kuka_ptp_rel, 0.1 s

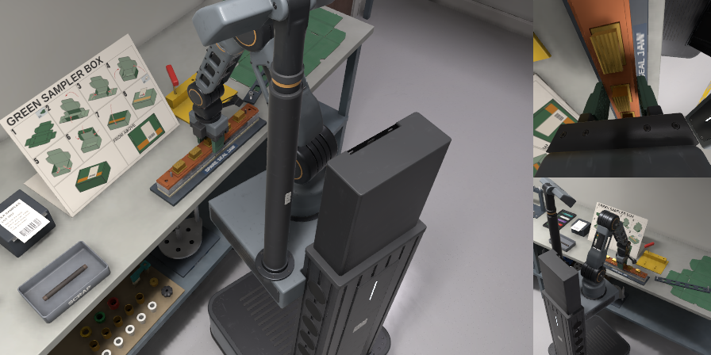R joints -13 20 134 0 26 -93, 370 70 57, -1 0 -100, -96 -28 1, 44. Torso joints 490. Base. Camera -544 569 1168, 50 -38 -77, -59 -81 2

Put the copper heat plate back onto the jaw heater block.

GRIP(38.9)
